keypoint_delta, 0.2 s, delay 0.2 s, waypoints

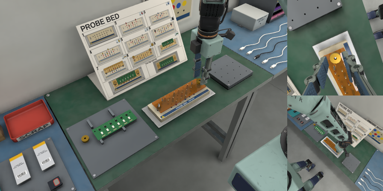R 185 604 665, 0 100 0, 43 0 -90, 35. Base. Camera 690, -4 72 69, 100 5 0

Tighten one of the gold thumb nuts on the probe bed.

R500500500470500462530499537 B500500500
